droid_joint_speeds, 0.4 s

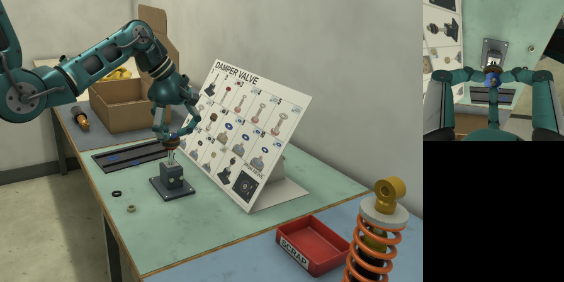R joints -17 5 107 -23 -79 -145, 452 66 144, 0 0 -100, -93 36 0, 28, tips 0 -24 136, 18 11 136, -19 11 136. Torso joints 813. Base. Camera 128 -654 501, 47 77 -42, 86 -51 3

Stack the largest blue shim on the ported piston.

[0.00, -0.01, -0.01, 0.00, 0.02, 0.01, 0.81, 0.000, -0.010, 0.004, 0.010, 0.008, 0.005, -0.010, 0.005, 0.003, 0.000, 0.000, 0.000, 0.000]
